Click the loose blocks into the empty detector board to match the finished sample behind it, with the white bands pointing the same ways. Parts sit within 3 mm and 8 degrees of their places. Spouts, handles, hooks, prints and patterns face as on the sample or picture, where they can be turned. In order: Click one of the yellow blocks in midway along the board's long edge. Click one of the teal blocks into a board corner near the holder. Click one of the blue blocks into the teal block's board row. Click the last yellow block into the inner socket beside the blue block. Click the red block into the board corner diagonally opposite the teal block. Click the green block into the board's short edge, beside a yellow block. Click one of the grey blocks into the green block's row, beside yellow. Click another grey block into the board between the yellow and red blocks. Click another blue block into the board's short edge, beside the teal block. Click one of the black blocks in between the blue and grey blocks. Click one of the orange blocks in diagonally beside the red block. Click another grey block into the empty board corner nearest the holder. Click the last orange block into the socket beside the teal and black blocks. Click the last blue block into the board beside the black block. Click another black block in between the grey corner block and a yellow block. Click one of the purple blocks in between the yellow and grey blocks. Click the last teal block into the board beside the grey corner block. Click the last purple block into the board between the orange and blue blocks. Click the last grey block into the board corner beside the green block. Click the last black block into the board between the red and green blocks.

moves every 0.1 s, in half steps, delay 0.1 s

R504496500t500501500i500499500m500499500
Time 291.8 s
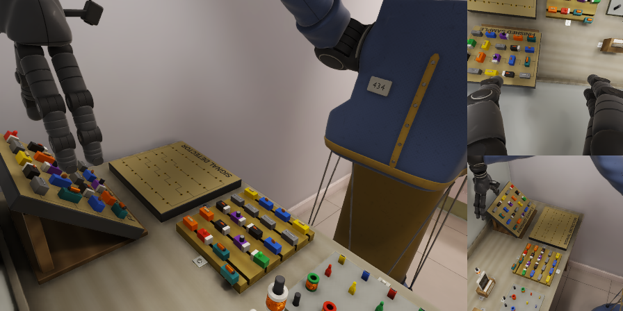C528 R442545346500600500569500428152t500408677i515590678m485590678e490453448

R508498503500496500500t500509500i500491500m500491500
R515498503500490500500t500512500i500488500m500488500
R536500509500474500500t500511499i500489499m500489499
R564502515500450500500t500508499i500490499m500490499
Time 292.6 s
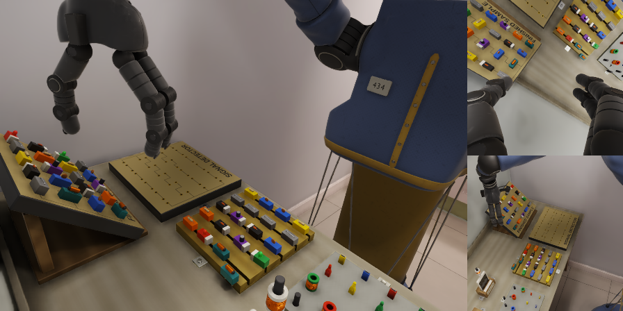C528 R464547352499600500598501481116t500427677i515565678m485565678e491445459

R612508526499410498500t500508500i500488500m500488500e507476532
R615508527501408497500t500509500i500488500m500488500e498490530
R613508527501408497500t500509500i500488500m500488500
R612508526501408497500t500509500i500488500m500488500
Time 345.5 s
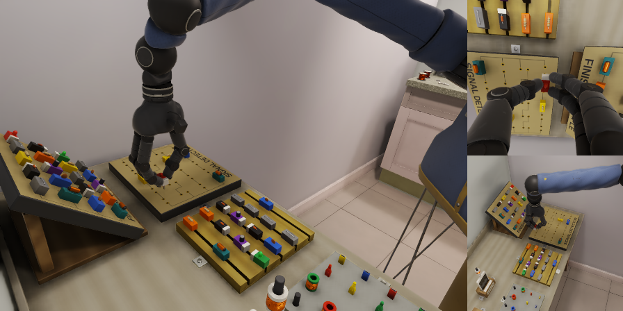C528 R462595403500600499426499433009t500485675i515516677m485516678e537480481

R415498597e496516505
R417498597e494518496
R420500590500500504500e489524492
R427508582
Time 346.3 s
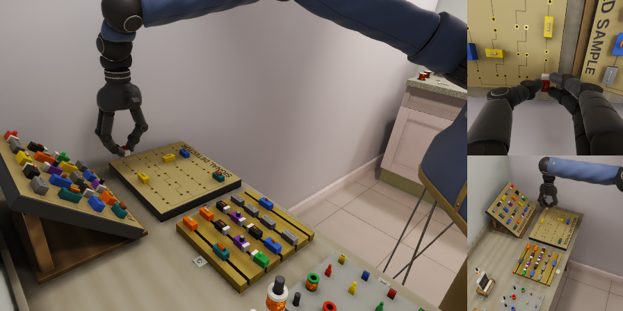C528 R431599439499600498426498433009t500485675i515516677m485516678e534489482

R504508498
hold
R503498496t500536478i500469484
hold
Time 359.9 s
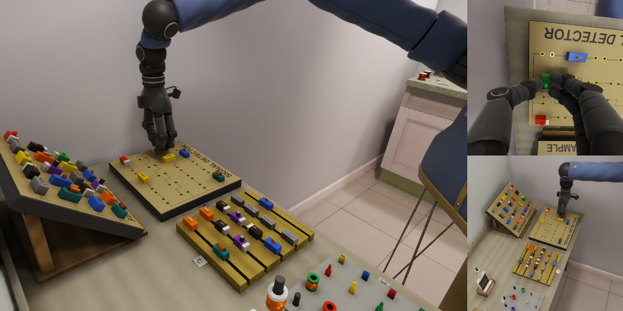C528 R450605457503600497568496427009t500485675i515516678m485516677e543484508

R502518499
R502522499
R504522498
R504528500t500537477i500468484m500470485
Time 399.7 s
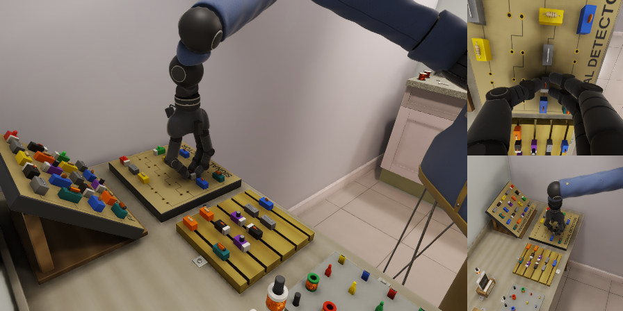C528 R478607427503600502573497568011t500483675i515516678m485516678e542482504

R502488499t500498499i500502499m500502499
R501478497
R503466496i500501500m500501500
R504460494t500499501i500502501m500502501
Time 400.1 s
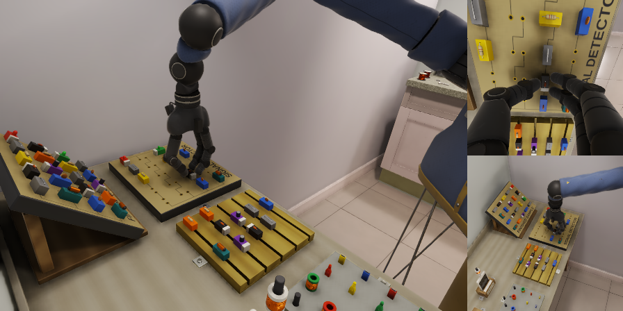C528 R477605427502600502573497568016t500480675i515519677m485519677e543480504

R511468477t500498501
R517480455t500498501
R526492428500500500500m500501500
R532496405498500501500i500501500
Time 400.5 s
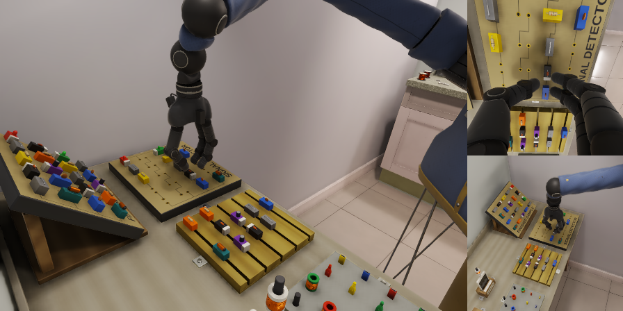C528 R479599422502600502573497568019t500479676i515520678m485520678e543477502

R537500393499500503500e482504442
R541502391499500503500t500499500e481504438
R538504399496498502500e482510442
R530508417
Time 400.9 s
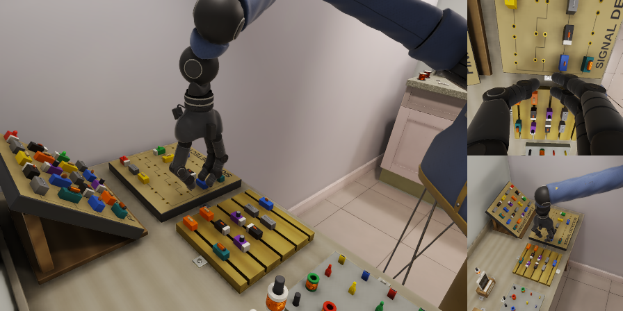C528 R487599401501600501573499568021t500478676i515521678m485521678e540477489

R519508445498500501500
R511506469
hold
hold
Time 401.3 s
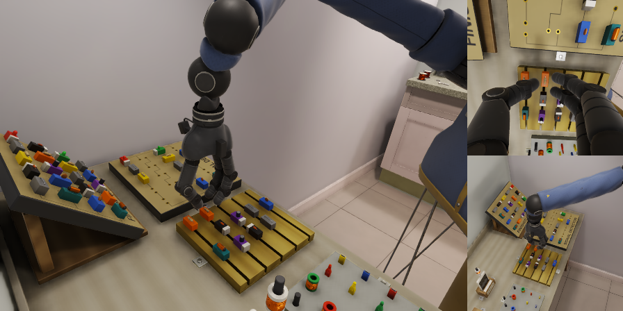C528 R491601388500600500573500568021t500477676i515521678m485521678e538479481

R504498498
hold
hold
hold
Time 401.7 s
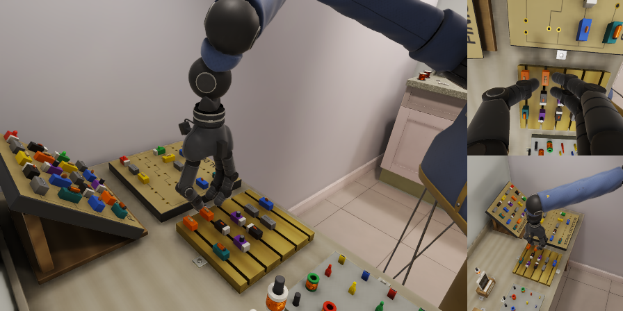C528 R492601388500600500573500568021t500477676i515521678m485521678e537479481

R502506499
R502514499500502500500
R502522499
R499524498
R501520497
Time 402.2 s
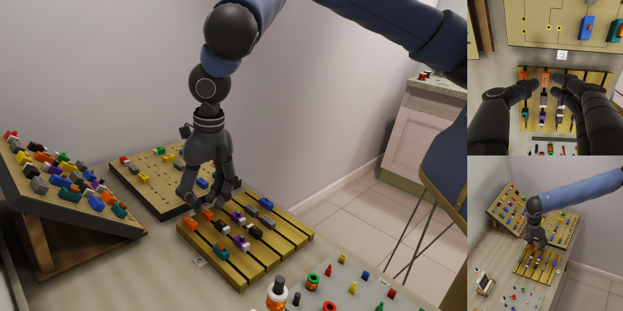C528 R492604388500600500574500568021t500477676i515521678m485521678e537481482

R502514499
R502506499
hold
hold
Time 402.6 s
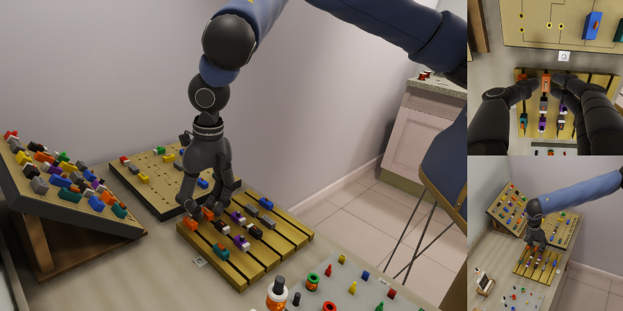C528 R492608388500600500574500568021t500477676i515521678m485521678e536484481

Rt500503500i500496500m500495500
Rt500504500i500495500
Rm500495500
Rt500504501i500495500m500494500
Rt500500501i500499500m500499500
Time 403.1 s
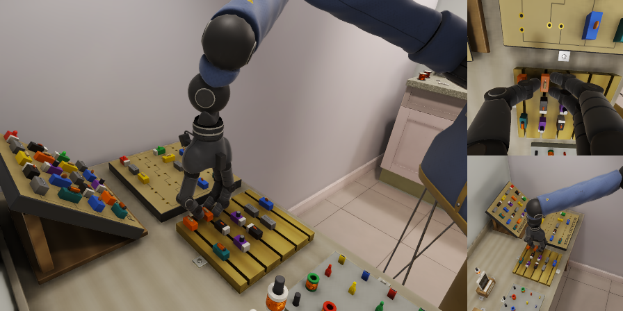C528 R492608388500600500574500568014t500480676i515518678m485517678e536484481

Rt500515494i500489496m500488495
Rt500529484i500477489m500477488
Rt500539475i500469483m500469483
R502496499t500537477i500470484
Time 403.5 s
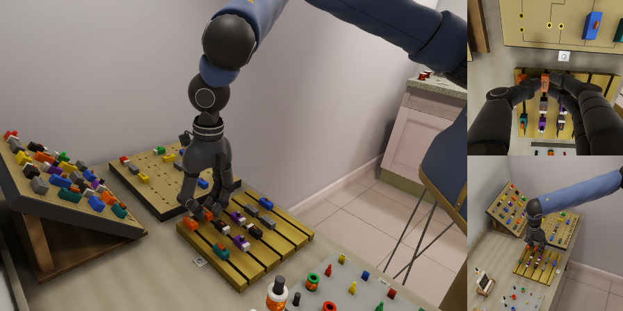C528 R492608388500600500574500568010t500483676i515516678m485515678e536484481

R504486498t500537477i500469484m500468484
R504474498
R502460499
R498450501500502500500
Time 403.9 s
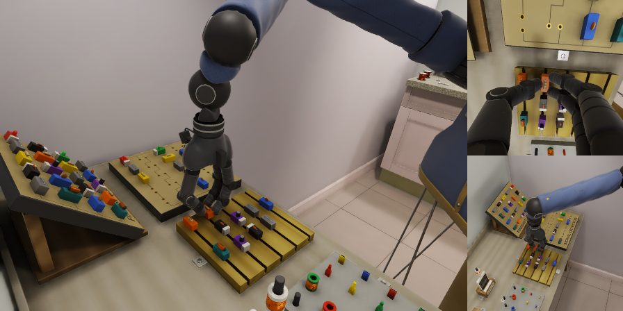C528 R492606388500600500574500568009t500484675i515515677m485515678e536482482

R489450510500510500500
R480460526500520500500
R460476550500540500500e505502531
R443488569500560500500e505508536
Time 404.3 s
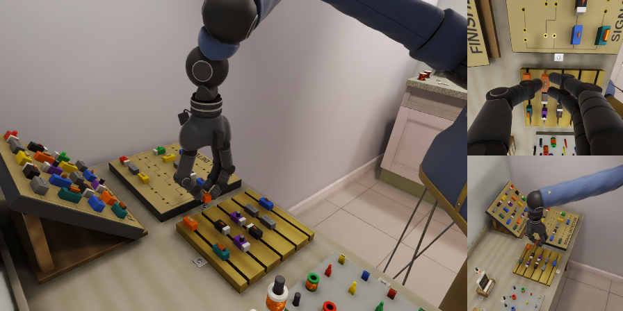C528 R489596391500600499579500562009t500484675i515515677m485515678e539478484

R435496578499570498500e508498529
R432498582499574498500e506506533
R431496585500578500500e498524535
R434498586502578499500e498526530
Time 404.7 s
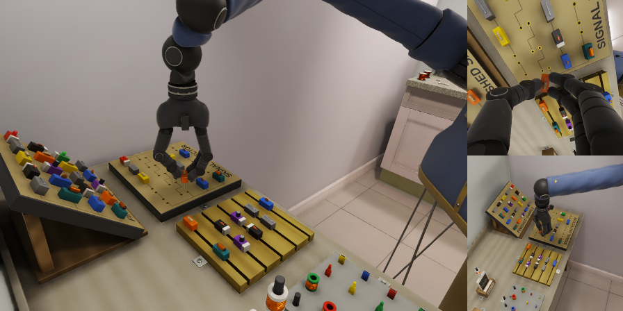C528 R475595407501600498599499516009t500484675i515515677m485515678e540478492

R433498584502576499500e500508513
R431498585502576499500e498512510
R436500578502572499500e493528513
R442508570503568501500e488542513
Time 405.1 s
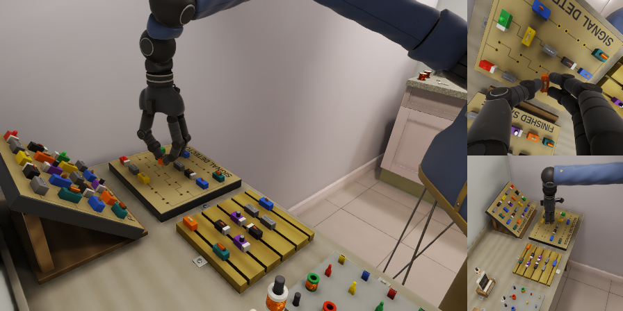C528 R460595426502600498591498459009t500484675i515515677m485515678e540481498

R460516550503552501500e489536505
R477522530503534501500
R489518510501514502500
R498512501
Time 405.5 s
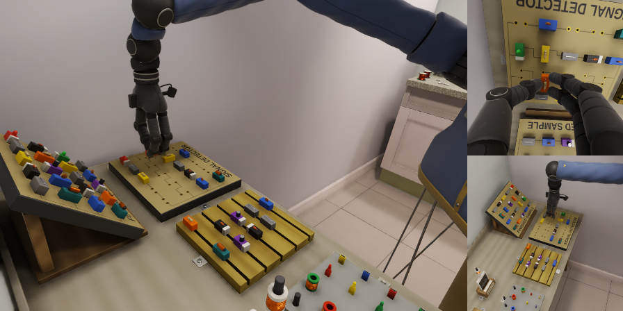C528 R450599438502600498568498427009t500484675i515515677m485515678e539488500

R504506498501500502500
hold
hold
hold
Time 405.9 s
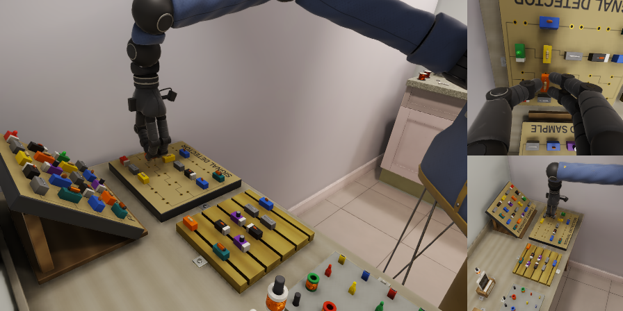C528 R450601439501600498567498426009t500484675i515515677m485515678e538489501

R503504496503498501500
R504512494505496504500
R504512494504496503500
R504508498
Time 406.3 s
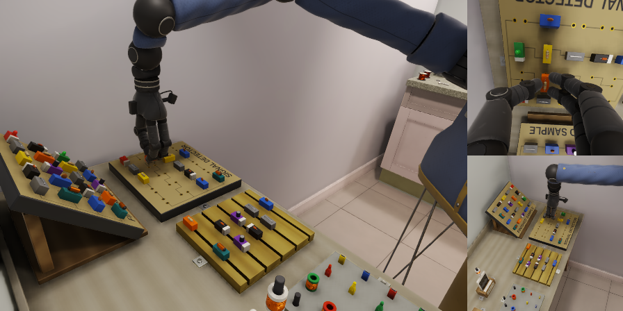C528 R450603438499600500568501427009t500484675i515515677m485515678e538489500

R502508499
R502508499
hold
hold
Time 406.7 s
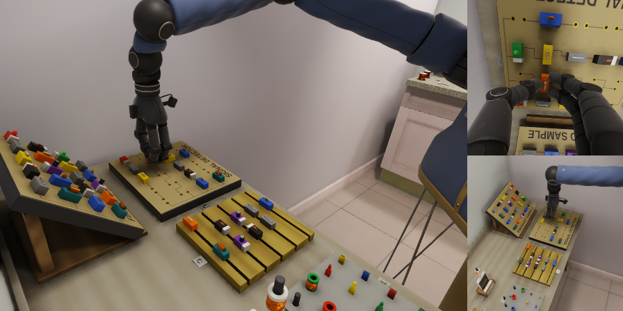C528 R450605438499600500568501427009t500484675i515515677m485515678e538491500

hold
hold
R502508499
R502518499
R502524499
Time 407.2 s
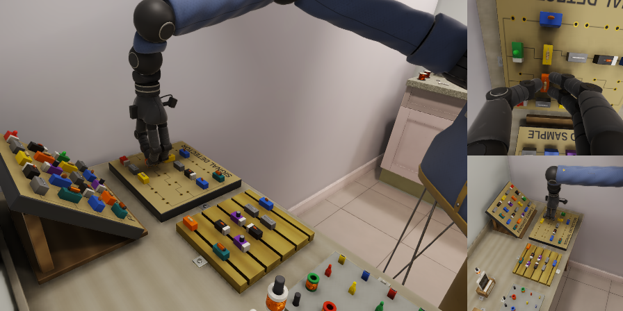C528 R450606438499600500568501427009t500484675i515515677m485515678e537491500

R504524500
R504528500
R503532501
R503532501
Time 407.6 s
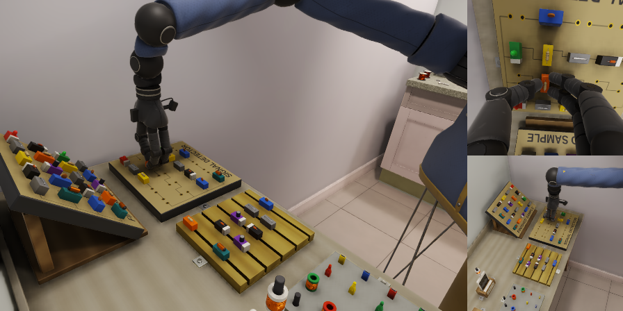C528 R450607438499600500568501427009t500484675i515515677m485515677e537493500

hold
R503518501
R502506499
R502498499
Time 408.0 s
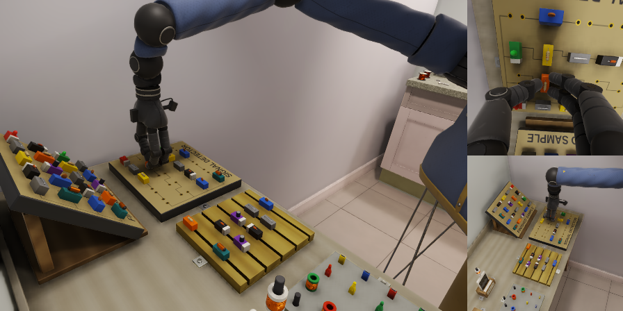C528 R450608438499600500568500427009t500484675i515515677m485515677e537493500

R502494499
R502494499
hold
R502494499501500502500
hold
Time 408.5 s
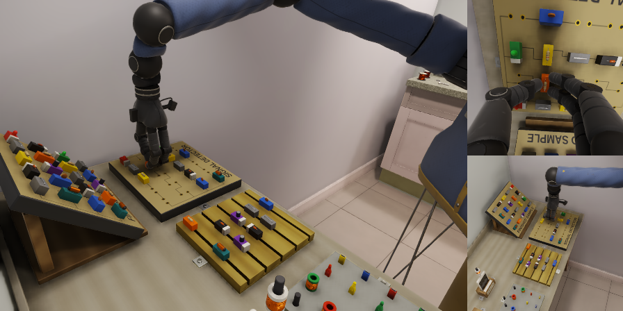C528 R450607438500600500569500427009t500484675i515515677m485515678e537493500

Rt500529485i500476489m500475489
Rt500510496i500491497m500491497
R501496497t500499500i500501500m500501500
Rt500498500i500502500m500502500
R502494499t500498500i500502500m500502500
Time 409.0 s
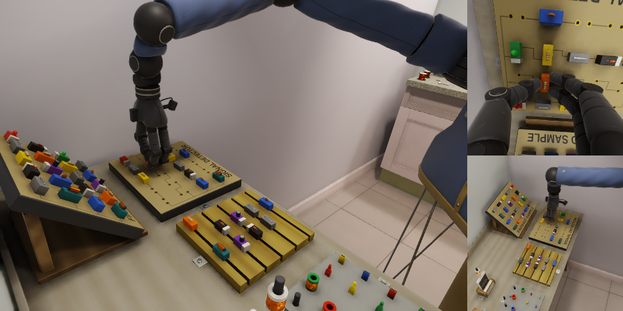C528 R450607438499600500569501427013t500482675i515517678m485517678e537492500

R502486499t500499499
R502476499
R503466496t500501499m500500499
R506464495500498500500t500500501i500501500m500503500e503478489
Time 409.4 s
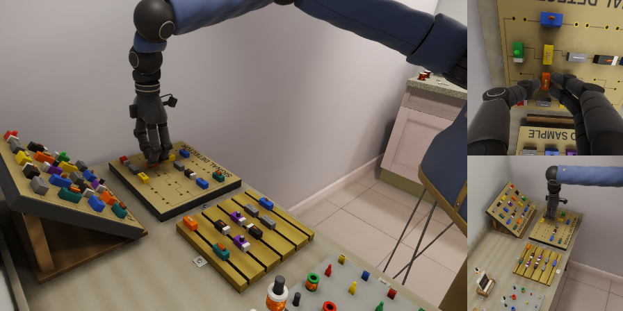C528 R450604438499600500569501427016t500480675i515519678m485518678e538491500

R521470485500492500500t500498502i500502500m500503500e504480494
R539480471502484499500
R562490455500468500500t500498501
R582496440500456500500i500501500
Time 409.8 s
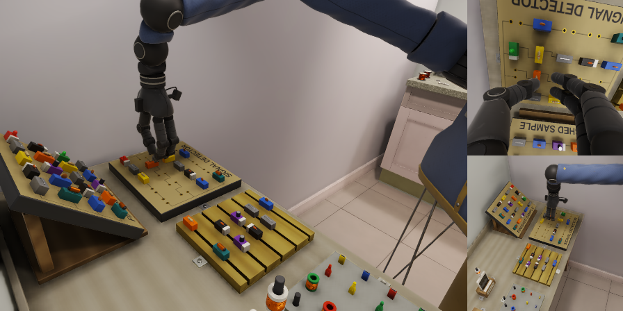C528 R455599434499600501575501434019t500479676i515520678m485521678e539486501

R593498432500448500500t500499500
R597498426501444497500t500499500e507476492
R598496427501444497500e506474486
R598498427499444498500e505476484
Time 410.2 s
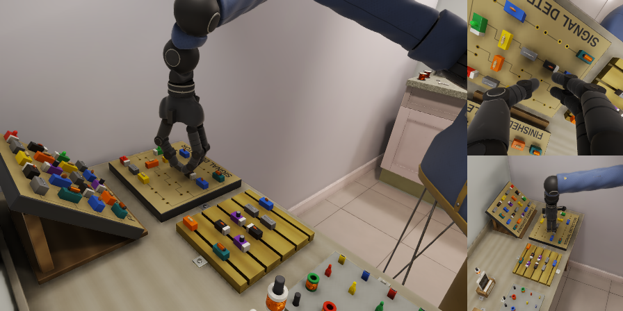C528 R475599420499600501595501468021t500478676i515521678m485521678e542480502

R598498427499446498500
R598498427499444498500
R596498428499444498500
R596498428499444498500
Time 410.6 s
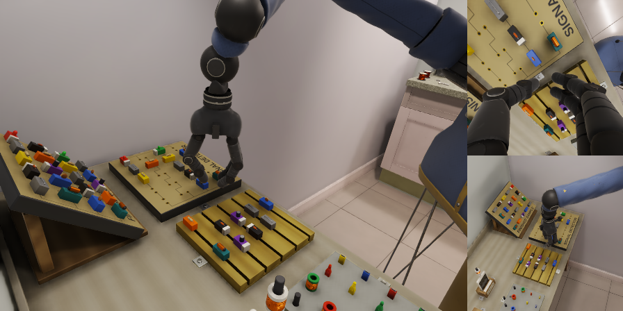C528 R497599405498600500600501509021t500478677i515521678m485521678e543475498

R598498427499446498500e497482459
R596502428499446498500e497482454
R586506436499450498500
R572508447499456498500
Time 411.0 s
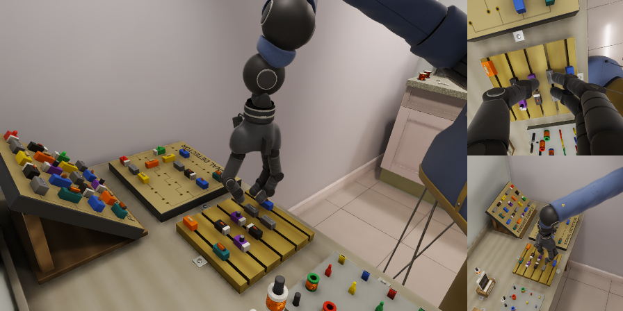C528 R517599390499600500588501548021t500477677i515521678m485521678e543470489

R547506465499468498500
R524504481499484498500
R510502493499494498500
hold
